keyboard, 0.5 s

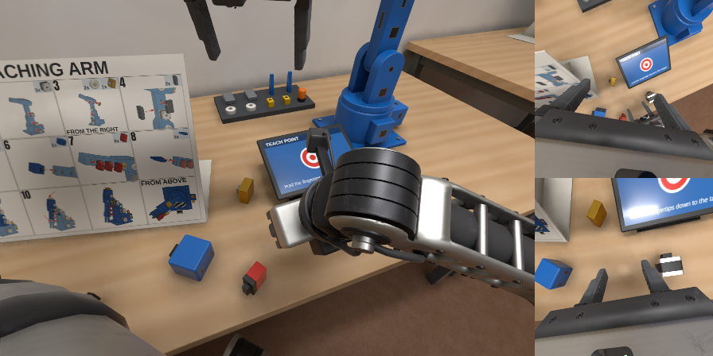R 44 320 217, -18 87 47, 93 0 36, 59. L -17 103 335, 10 95 30, 95 -1 -31, 110. Base. Head 25 45. Camera 395, 0 71 71, 100 0 0

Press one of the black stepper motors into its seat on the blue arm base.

R> d19 r7 e2 l1
